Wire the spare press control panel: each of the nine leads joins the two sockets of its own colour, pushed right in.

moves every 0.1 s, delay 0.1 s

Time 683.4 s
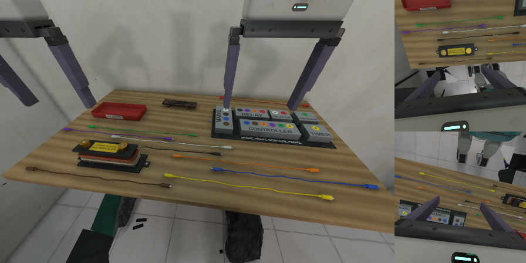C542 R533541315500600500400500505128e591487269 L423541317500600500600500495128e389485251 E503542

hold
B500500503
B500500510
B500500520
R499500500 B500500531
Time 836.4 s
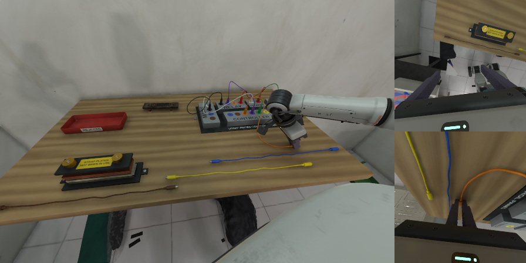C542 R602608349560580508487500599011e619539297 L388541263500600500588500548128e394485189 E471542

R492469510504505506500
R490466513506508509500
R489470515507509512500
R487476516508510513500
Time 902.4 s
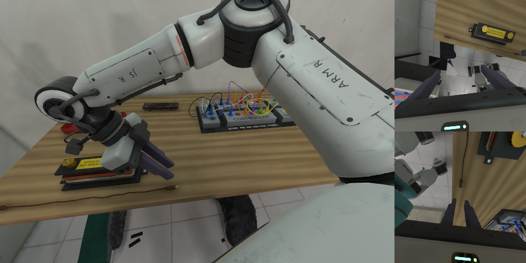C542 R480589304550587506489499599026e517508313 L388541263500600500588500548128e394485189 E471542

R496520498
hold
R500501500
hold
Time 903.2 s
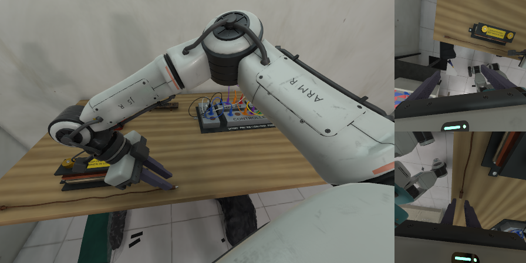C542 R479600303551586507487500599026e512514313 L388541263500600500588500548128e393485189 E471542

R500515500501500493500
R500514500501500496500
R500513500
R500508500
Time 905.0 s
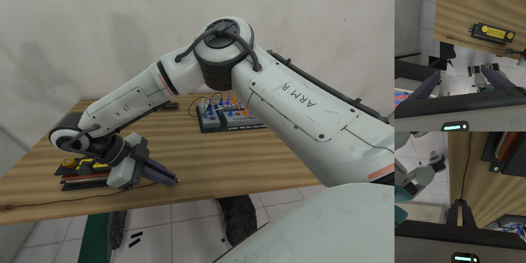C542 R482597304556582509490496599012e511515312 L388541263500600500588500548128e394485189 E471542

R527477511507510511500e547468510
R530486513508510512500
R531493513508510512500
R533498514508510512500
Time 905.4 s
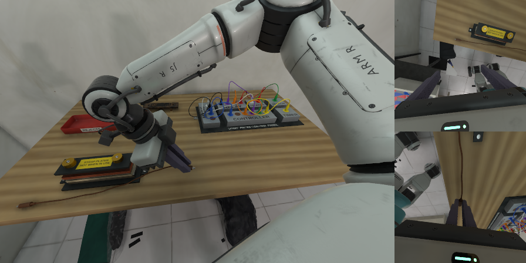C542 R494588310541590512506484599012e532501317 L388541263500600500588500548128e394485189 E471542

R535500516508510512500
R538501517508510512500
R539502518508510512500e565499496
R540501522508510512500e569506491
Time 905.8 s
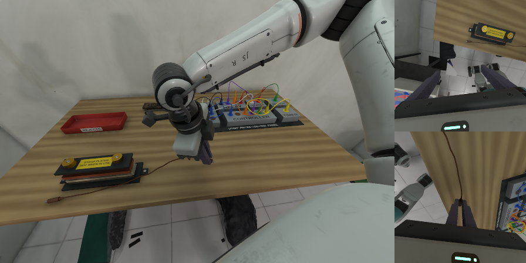C542 R510589317525595518525475594012e558497319 L388541263500600500588500548128e394485189 E471542

R540500527508510512500e574522490
R539499532508510512500e575538488
R537498535508510512500e570549483
R534497538509510512500e559550477
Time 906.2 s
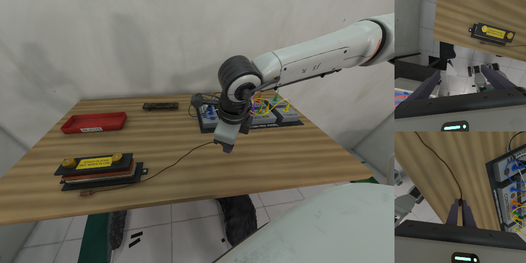C542 R527588329509596527544472585012e591507314 L388541263500600500588500548128e393485189 E471542

R531496541509510512500e548547473
R526495542509510512500
R522495541509511512500
R518494538509511512500
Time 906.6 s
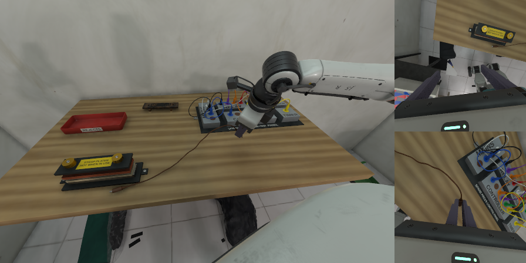C542 R540587347496592538562472574012e614528303 L388541263500600500588500548128e393485189 E471542

R516494536509510512500
R515495534509510512500
R514495532509510513500
R512494531509510513500
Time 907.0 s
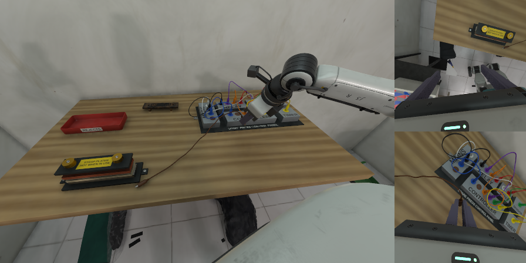C542 R547584363486585551577477559012e621538294 L388541263500600500588500548128e394485189 E471542

R510494530508510513500
R509495530508510513500
R508497530509510513500
R506499531509510513500
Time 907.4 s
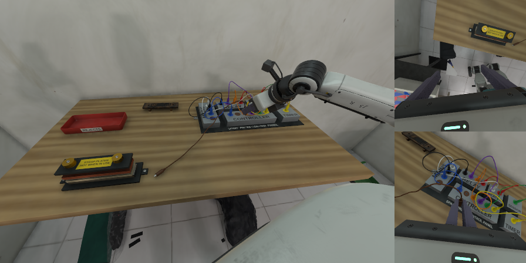C542 R551582376479574564589487544012e624543288 L388541263500600500588500548128e394485189 E471542

R503502532508509512500
R499509534507508510500
R496517534506506508500
R495521524
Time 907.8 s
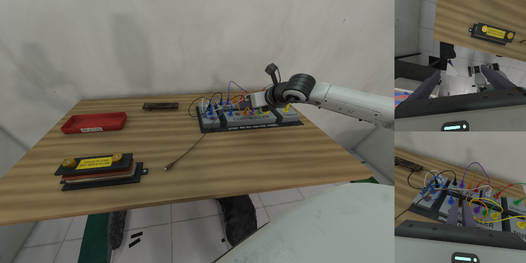C542 R552585391476562575595499531012e624542289 L388541263500600500588500548128e394485189 E471542

R497520511501501501500
R499512503
hold
hold
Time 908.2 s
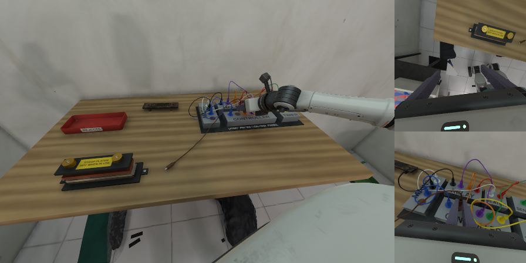C542 R551592396476560576596501529012e621539294 L388541263500600500588500548128e394485189 E471542

R499500500
hold
R500500500
hold
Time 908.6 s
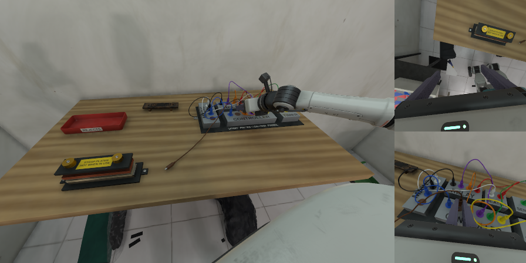C542 R551592396476560576596500529012e621539294 L388541263500600500588500548128e394485189 E471542

hold
R500503501
R500507501
R500509501
R500508500
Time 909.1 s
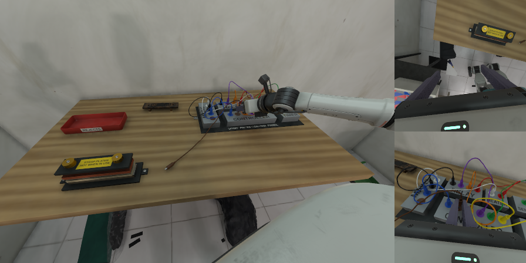C542 R551594396476560576596500529012e621539294 L388541263500600500588500548128e394485189 E471542

R501508499499500500500
R502509499
R502511499498500499500
R503514499497501499500
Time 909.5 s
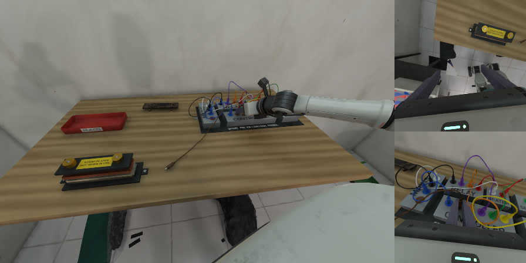C542 R551596396476560576595501530012e621539295 L388541263500600500588500548128e394485189 E471542

R504516499
R504519499496501499500
R505520498495501498500
R506521498494501498500
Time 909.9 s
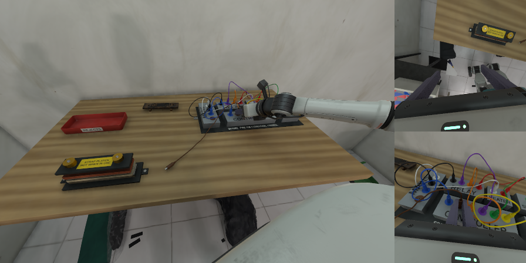C542 R551597397476560576595501530012e620539296 L388541263500600500588500548128e394485190 E471542

hold
hold
hold
R503511499497501499500
R501502500499500500510
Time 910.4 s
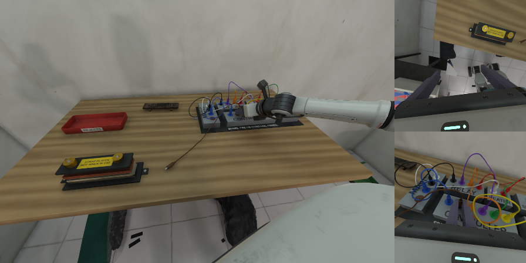C542 R551597397476560576595501530012e620539296 L388541263500600500588500548128e394485190 E471542

R500500501499500500500
hold
hold
R500499498
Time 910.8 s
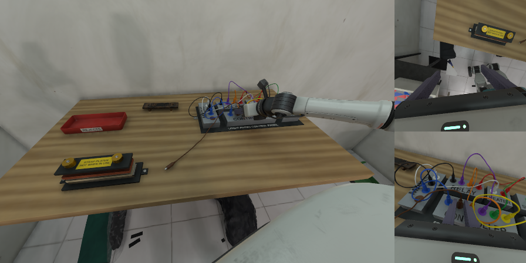C542 R551597396476560576595501530022e620539295 L388541263500600500588500548128e394485189 E471542

R503492491
R506483482500500500508
R508474473498501501500e514509475
R510468468495502501500e513508474
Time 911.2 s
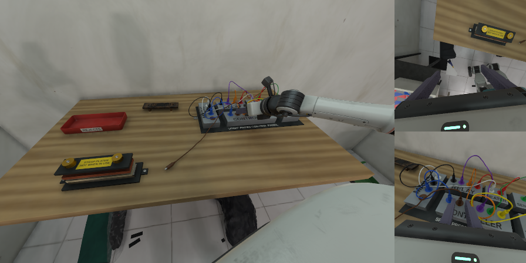C542 R552592390476561576596501529030e623541291 L388541263500600500588500548128e394485189 E471542

R510468466490504501500
R508470466486506502500
R502473467483506503500
R496476467482506503500
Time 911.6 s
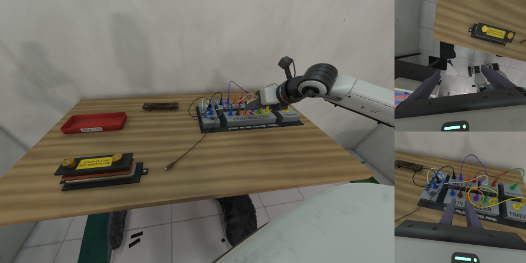C542 R556578376479571567597508522030e627544283 L388541263500600500588500548128e394485189 E471542

R488480467482506502500
R481484468482507502500
R474490472482507503500
R468495476482507503500
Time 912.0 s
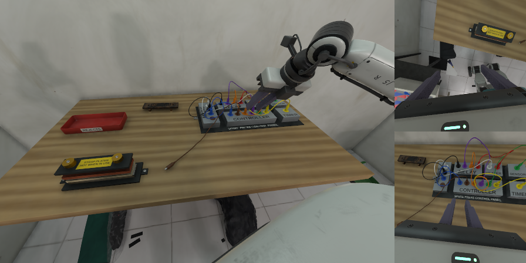C542 R550570361481586548598516509030e623539290 L388541263500600500588500548128e394485189 E471542

R465499479482507502500
R464502481482507502500
R463504482482506503500e474479526
R463504482482506503500e474481523
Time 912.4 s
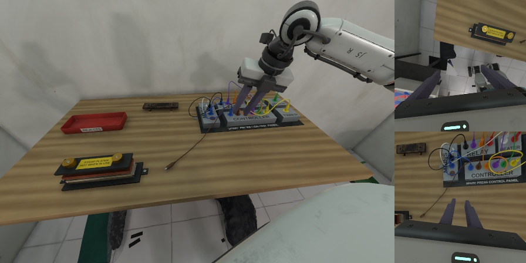C542 R535570352482595524598520494030e613530304 L388541263500600500588500548128e394485189 E471542

R464503482483507503500e473484521
R464503482483507503500
R463503483483506503500
R463504483483506503500
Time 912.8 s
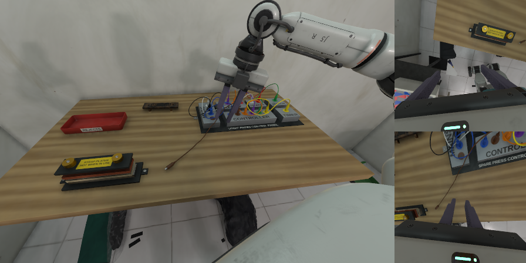C542 R519571344479598500595520478030e601522313 L388541263500600500588500548128e394485189 E471542

R463504482483507504500
R464503482483507504500
R464504483483506503500
R464506483483506503500
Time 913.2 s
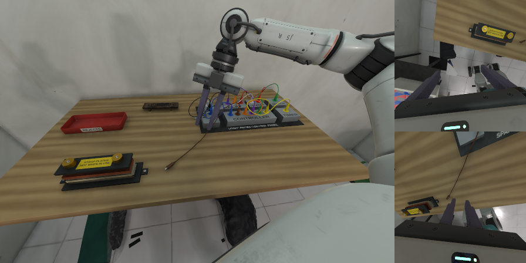C542 R502573336474594477592516463030e589521320 L388541263500600500588500548128e394485189 E471542

R465509483483507503500e478505510
R466512484483507503500
R468518485483507503500
R471525486484507503500
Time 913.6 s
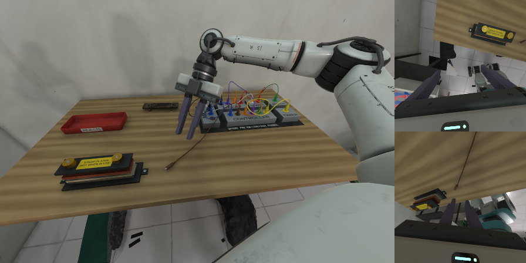C542 R487578329467584456587508451030e578524326 L388541263500600500588500548128e394485189 E471542

R475533488485506503500
R479538490488505503500
R485535493493503502500
R491528496497501501500
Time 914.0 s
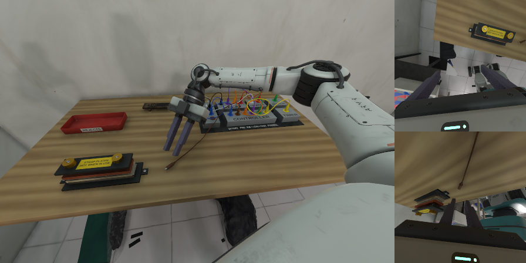C542 R477593323460572443582500443030e571534329 L388541263500600500588500548128e394485189 E471542

R496516498
hold
hold
hold
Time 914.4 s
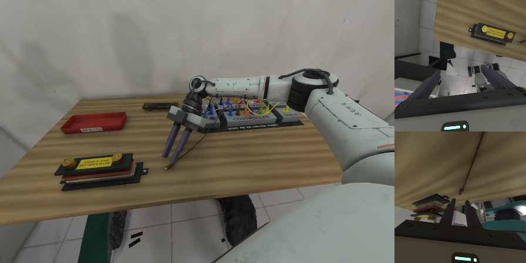C542 R475598323460571442582499443030e568539329 L388541263500600500588500548128e394485189 E471542

R500511501
R500522501501499500500
R500524500
R500518500
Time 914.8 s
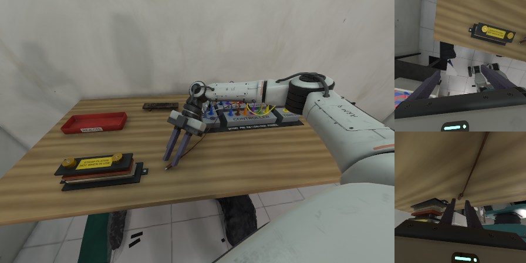C542 R475604323460571442583500444030e568541329 L388541263500600500588500548128e394485189 E471542

R500510500
hold
hold
R500501500500500500470
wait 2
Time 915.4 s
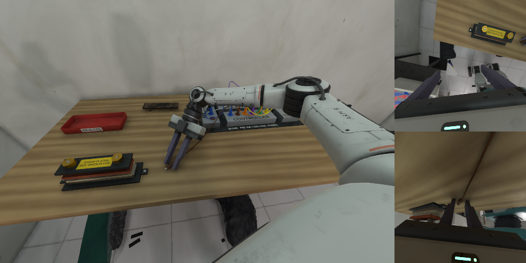C542 R475608323460571442583500444030e567543329 L388541263500600500588500548128e394485189 E471542

hold
hold
hold
hold
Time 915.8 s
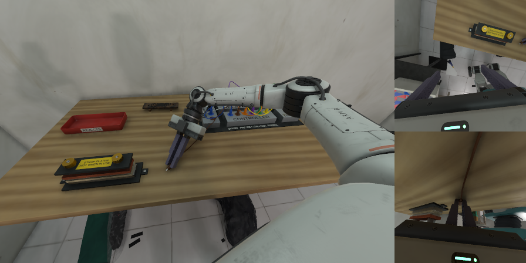C542 R475608323460571442583500444012e567543329 L388541263500600500588500548128e394485189 E471542

hold
hold
R501491503501500500500
R504480506502500500500
R507472509507498498500
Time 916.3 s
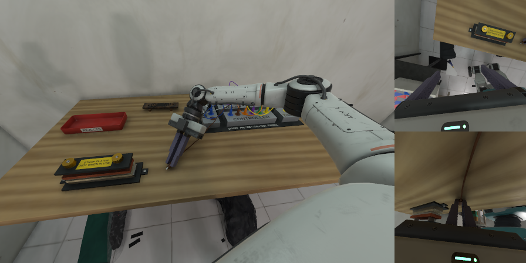C542 R475605324460572443583501444012e568542329 L388541263500600500588500548128e394485189 E471542

R510470512512496496500e503470499
R511473515515496494500e502469498
R513478517516496494500
R515482518517495494500
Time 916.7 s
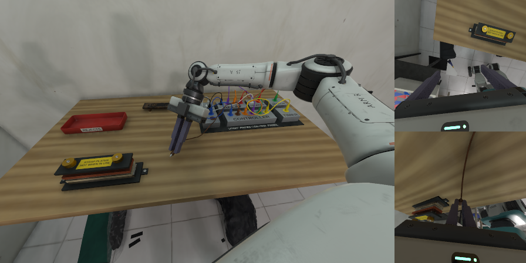C542 R480593330468584456585506448012e570531329 L388541263500600500588500548128e394485189 E471542

R517486519517495494500
R517488521516495494500
R517490521516495494500
R518493522517495494500
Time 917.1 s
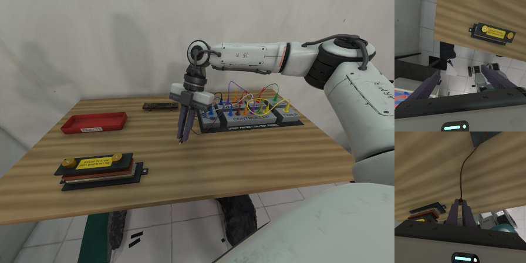C542 R487587339478595476590510457012e572522327 L388541263500600500588500548128e394485189 E471542

R519494522517495494500
R519495522517495495500
R519496522517496495500
R519497523516496494500
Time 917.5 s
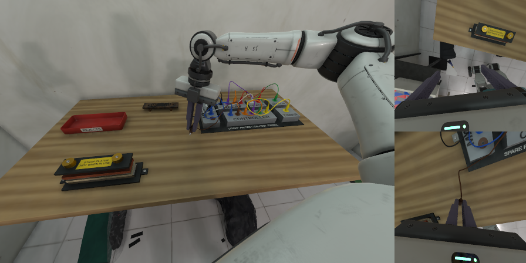C542 R495584348487599501594513467012e575517325 L388541263500600500588500548128e394485189 E471542

R519496523516495494500e508492495
R518496523517495494500e510492494
R519497523517495494500e510496495
R519498523517496494500e511498495
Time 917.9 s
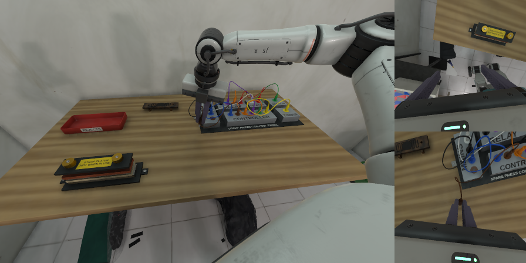C542 R504583359494597525597512477012e580514322 L388541263500600500588500548128e394485189 E471542

R518498523517496495500
R517499524517495495500
R516500525517495494500
R515502525517496494500
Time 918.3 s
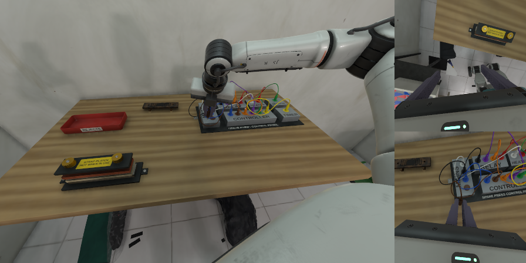C542 R512582369499587549599508487012e585514320 L388541263500600500588500548128e394485189 E471542

R513504526516496494500
R511510529514496495500
R509517530512496496500
R506520522508498498500e499507503
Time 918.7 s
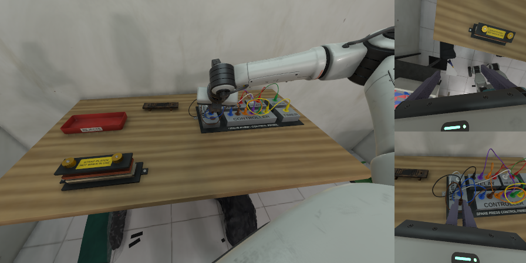C542 R517585382502574568600502494012e587518320 L388541263500600500588500548128e394485189 E471542

R503519511
R501511504
hold
hold
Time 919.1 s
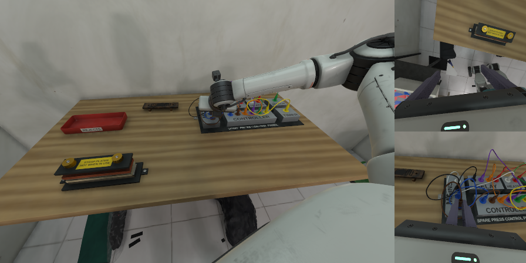C542 R518592386502570571600501496012e586521322 L388541263500600500588500548128e394485189 E471542

hold
hold
R499503500
R498507501
R499508501
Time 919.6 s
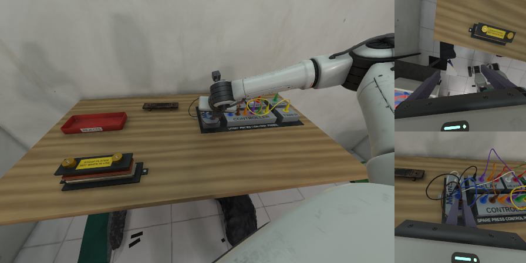C542 R518593386502570571600501496012e586521322 L388541263500600500588500548128e394485189 E471542

R500508500
R501508500499500500500
R501508500
R502509499498500499500
